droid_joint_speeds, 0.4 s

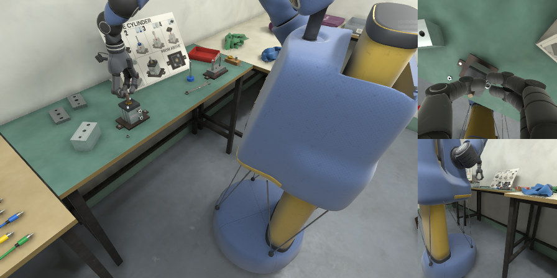R joints 141 -7 -126 101 -38 42 -86, 639 223 908, 0 0 -100, 30 -95 0, 2, tips 0 -14 159, 15 8 158, -15 14 161. Torso joints 444. Base. Camera -19 752 1420, 33 -64 -69, -87 -49 4

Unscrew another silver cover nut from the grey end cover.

[-0.01, 0.03, -0.01, 0.01, -0.01, -0.02, 0.02, 1.00, 0.000, 0.000, 0.000, 0.000, 0.000, 0.000, 0.000, 0.000, 0.000, 0.000, 0.000, 0.000, 0.000]
